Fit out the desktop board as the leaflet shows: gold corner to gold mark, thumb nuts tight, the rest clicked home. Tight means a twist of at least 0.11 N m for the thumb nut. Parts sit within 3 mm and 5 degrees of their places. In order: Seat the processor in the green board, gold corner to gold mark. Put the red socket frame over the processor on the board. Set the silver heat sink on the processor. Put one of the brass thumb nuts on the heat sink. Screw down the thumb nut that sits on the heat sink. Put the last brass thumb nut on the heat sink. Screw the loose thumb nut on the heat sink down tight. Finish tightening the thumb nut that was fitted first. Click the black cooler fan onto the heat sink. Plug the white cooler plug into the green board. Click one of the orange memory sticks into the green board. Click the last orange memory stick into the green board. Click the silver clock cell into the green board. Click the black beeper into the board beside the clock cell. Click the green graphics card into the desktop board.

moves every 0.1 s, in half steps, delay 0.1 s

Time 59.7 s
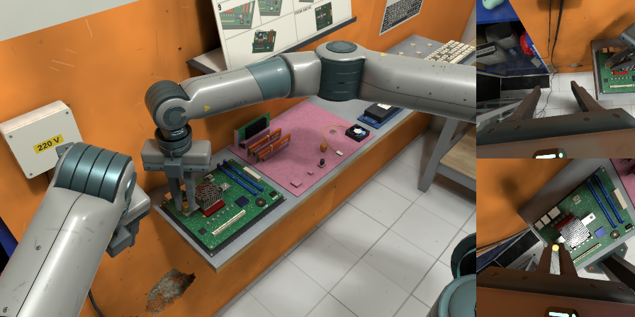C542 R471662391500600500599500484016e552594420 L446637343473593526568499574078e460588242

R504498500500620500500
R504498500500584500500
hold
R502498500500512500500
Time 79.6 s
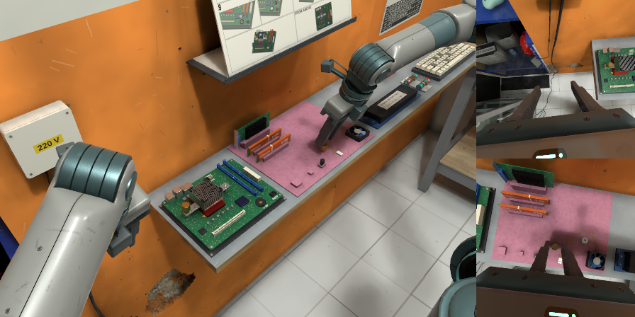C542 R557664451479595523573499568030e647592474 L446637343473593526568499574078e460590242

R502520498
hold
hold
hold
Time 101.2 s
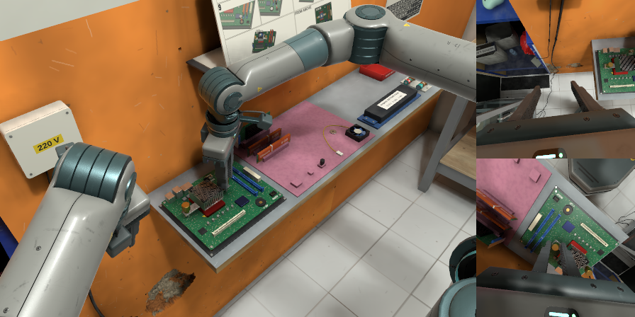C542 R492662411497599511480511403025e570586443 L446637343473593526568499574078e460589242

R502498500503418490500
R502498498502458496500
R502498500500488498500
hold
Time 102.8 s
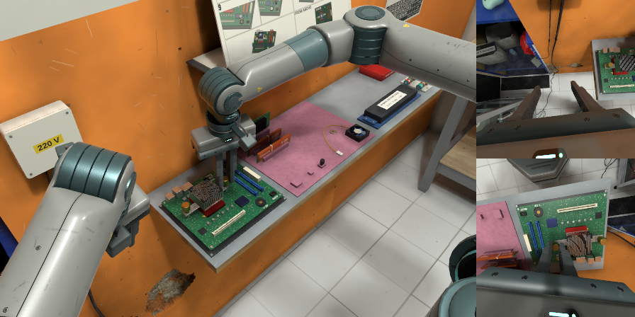C542 R492662411497599512406502465017e570586443 L446637343473593526568499574078e460589242

R502498498497626518500
R502498498497626518500
R502498498497626518500
R502498500499626518500
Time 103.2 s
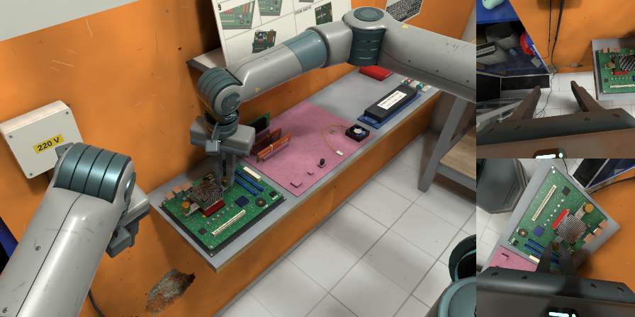C542 R492662411499599512405495531017e569587442 L446637343473593526567499574078e460589242

R502498500499626518500
R504498500501626518500
R504498500501626518500
R504498500501626516500
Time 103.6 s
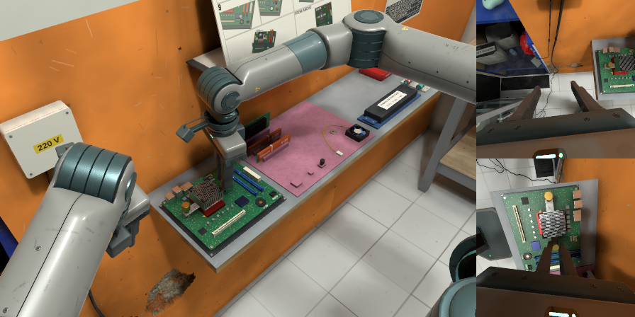C542 R492662411498599511463490592017e570589443 L446637342473593526568499574078e460589242

R504498500499626516500
R504498500499626516500
R504498500499626514500
R504498500499626514500
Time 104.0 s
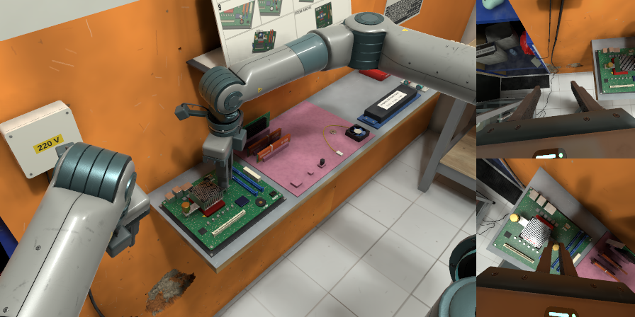C542 R492662411497599511539492592017e570590444 L446637343473593526568499574078e460589242

R504498500499626512500
R504498500499626514500
R504498500497626514500
R504498500497626516500
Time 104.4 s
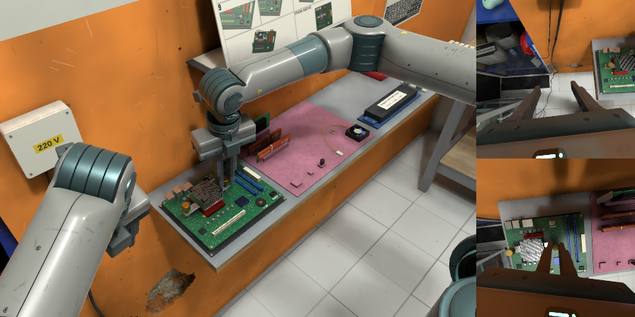C542 R492662411497599512592498538017e570592443 L446637342473593526568499574078e460589242

R504498500495628516500
R504498500497628518500
R502498500497620518500
R502498500499582514500
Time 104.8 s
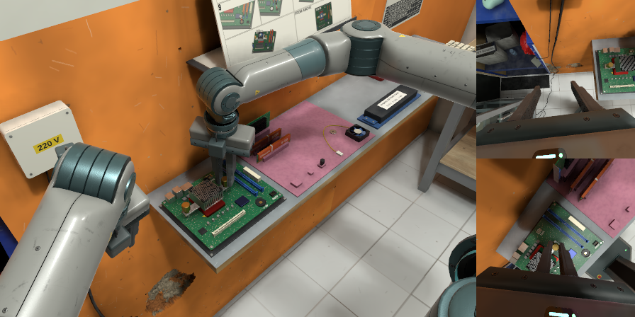C542 R492662411499599511592505462017e569594443 L445637342473593526567499574078e460589242

R502498500501542508500
hold
hold
R504498500
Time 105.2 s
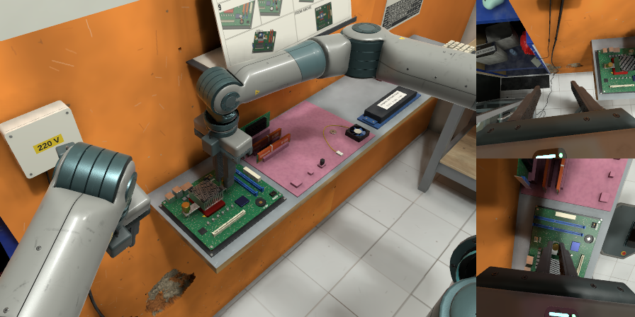C542 R492662411499599511572509431017e569595443 L446637342473593526568499574078e460589242

R504498500502492502510
R504498500502456498508
R502498500504416494500
R502496500505386488500
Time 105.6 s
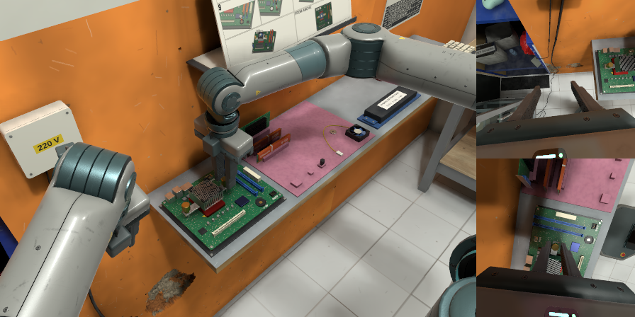C542 R492662411498599511577509437025e570595443 L446637343473593526568499574078e460589242

R502496498503376486500
R502498498503374486500
R502498500503374486500
R504498500503374486500
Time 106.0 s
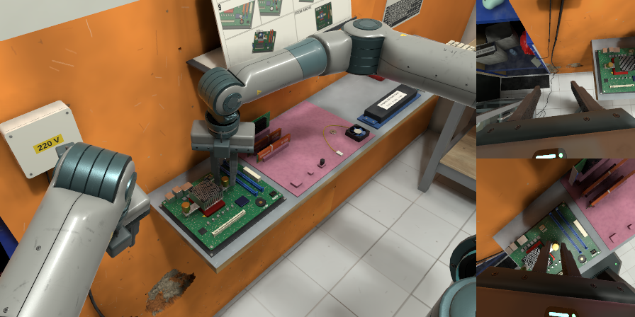C542 R492662411498599512600502503025e570593443 L446637342473593526568499574078e460589242

R504496500503374486500
R502498500503374486500
R502498500503374484500
R502498500505376484500
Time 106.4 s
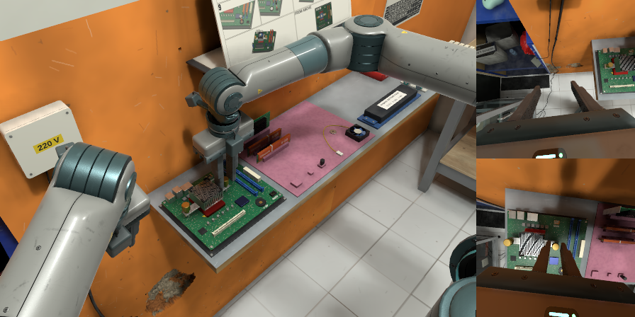C542 R492662411497599512569494572025e570591443 L446637343473593526568499574078e460589242

R502498500503374486500
R504498498503374486500
R504498500503374486500
R504498500503374484500
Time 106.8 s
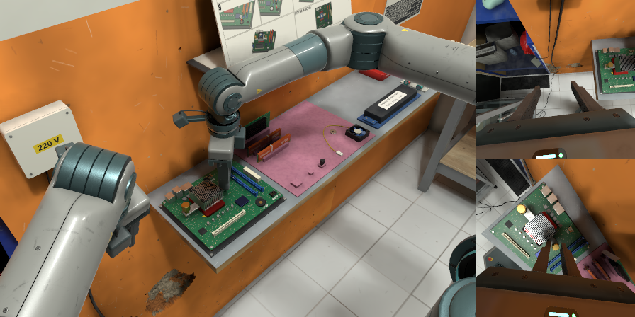C542 R492662411497599512498488599025e570590443 L446637342473593526568499574078e460589242

R502498500503374484500
R502498500503374484500
R502498498503374486500
R502498500503374486500
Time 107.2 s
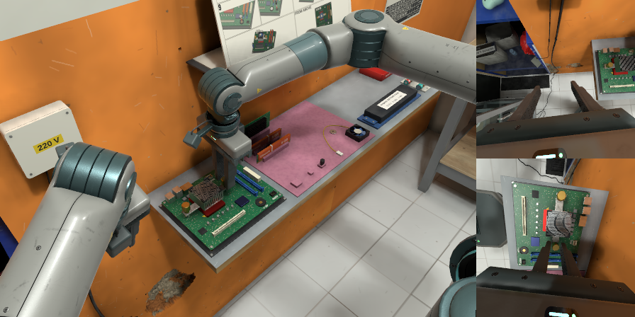C542 R492662411498599512436489576025e570588443 L446637343473593526568499574078e460589242

R504498500503374486500
R504498500503374484500
R504498498503374484500
R502498498503374484500
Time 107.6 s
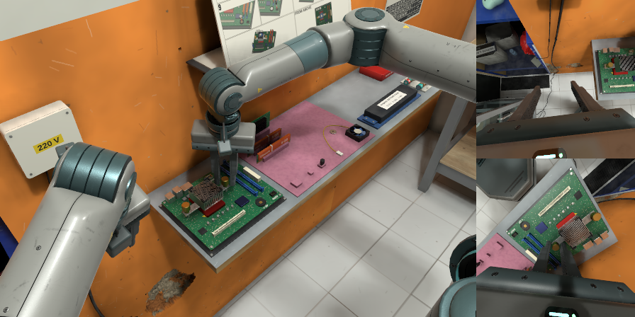C542 R492662411497599512400497499025e570587443 L446637343473593526568499574078e460589242

R502498500503376486500
R502498500503376486500
R504496500503374486500
R504496500505374486500
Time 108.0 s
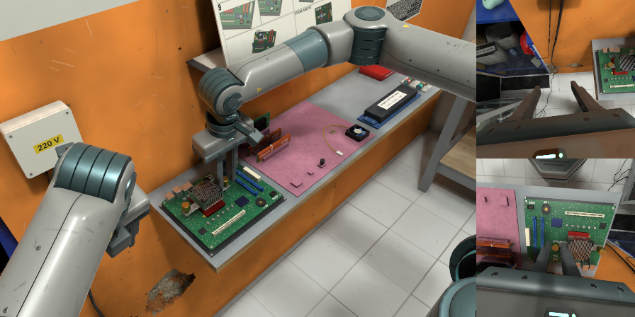C542 R492662411497599511429506430025e570587443 L446637343473593526568499574078e460589242

R502498500505374486500
R502498500505374484500
R502498500503382484500
R502498500503418490500
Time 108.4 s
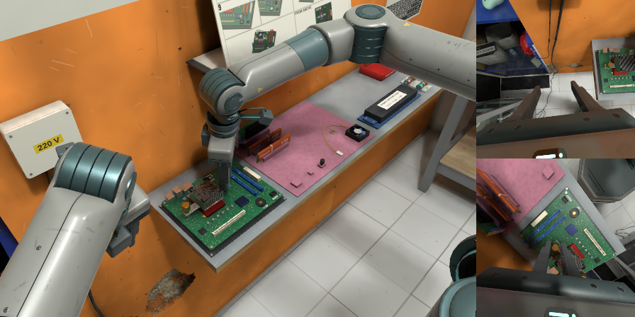C542 R492662411497599512499512401025e570586443 L446637343473593526568499574078e460589242

R504498500500458496500
hold
hold
R502498498
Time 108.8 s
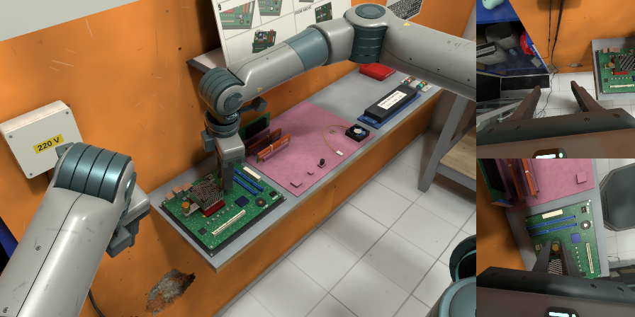C542 R492662411497599512535512407025e570586443 L446637343473593526568499574078e460589242

hold
hold
hold
R502498498
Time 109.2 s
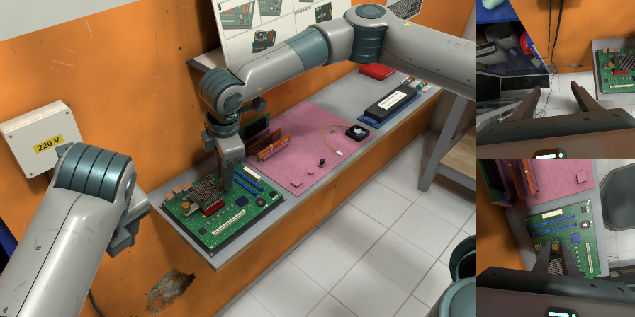C542 R492662411497599512535512407025e570586443 L446637343473593526568499574078e460589242

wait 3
R502498500500542506485
R502498500497586510500
R504498500497616514500
R504498498497624516500
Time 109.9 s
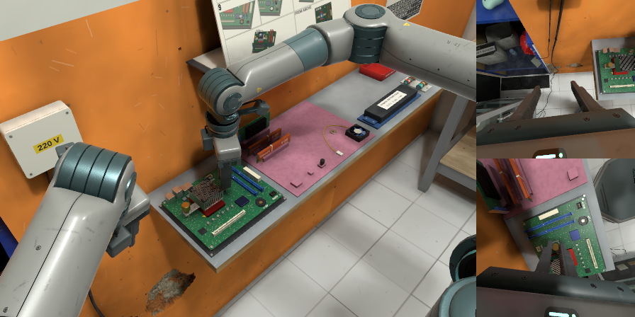C542 R492662411497599512514512402017e570586443 L446637343473593526568499574078e460589242

R504498498499626516500
R504498498499626516500
R504498498497626514500
R504498498497626514500
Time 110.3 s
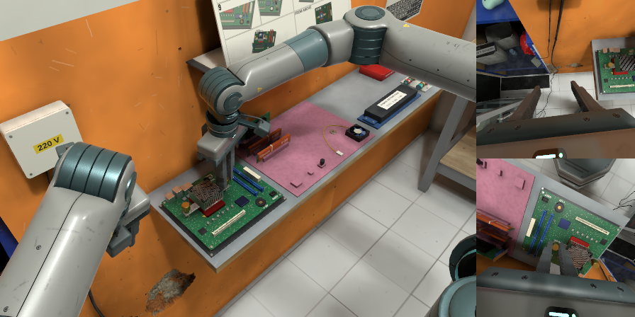C542 R492662411497599512449508414017e570587443 L446637343473593526568499574078e460589242

R504498496497626514500e496500496
R502498496497626516500 Le498504504
R502498496497626516500
R502498496495626516500
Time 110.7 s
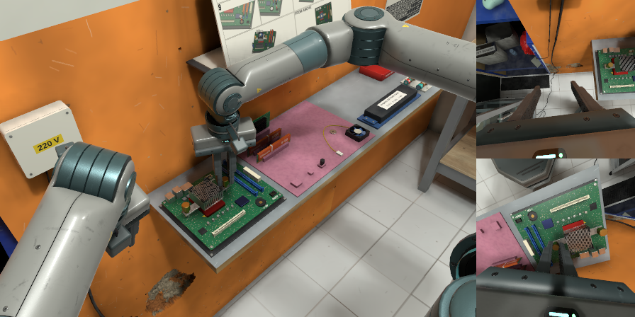C542 R492662411498599513401500484017e569587443 L446637343473593526568499574078e460588242

R502498496495624518500
R502498496497624520500
R502498496499626520500
R500498498499626520500
